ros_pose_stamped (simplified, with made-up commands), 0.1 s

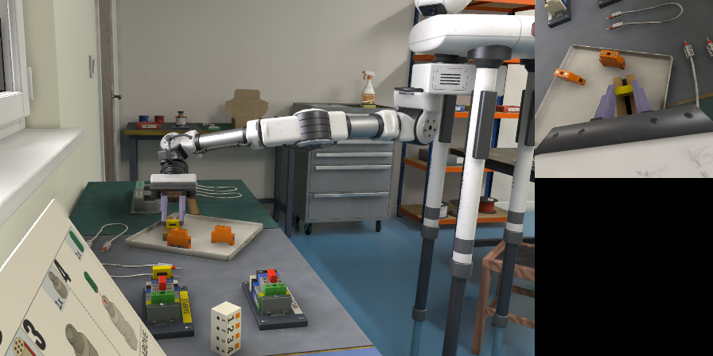R 866 334 44, -15 73 -66, 98 19 -1, 29. Base. Camera 586 1443 396, 5 -98 -21, -100 -6 3
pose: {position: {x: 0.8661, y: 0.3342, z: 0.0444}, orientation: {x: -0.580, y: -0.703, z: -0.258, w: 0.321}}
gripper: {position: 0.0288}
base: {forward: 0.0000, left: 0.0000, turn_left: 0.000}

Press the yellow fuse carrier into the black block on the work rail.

pose: {position: {x: 0.8621, y: 0.3392, z: 0.0784}, orientation: {x: -0.580, y: -0.703, z: -0.258, w: 0.320}}
gripper: {position: 0.0160}
